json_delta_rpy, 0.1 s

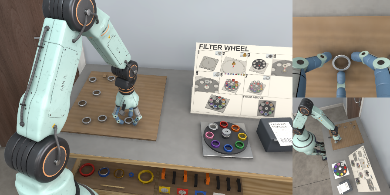R 365 -184 24, 0 0 -100, 60 80 0, 45, tips 0 -30 147, 27 16 147, -26 15 146. Base. Camera -483 -313 829, 78 5 -63, 5 -100 -2

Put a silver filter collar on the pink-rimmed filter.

{"arm": {"grip": 0.24}}
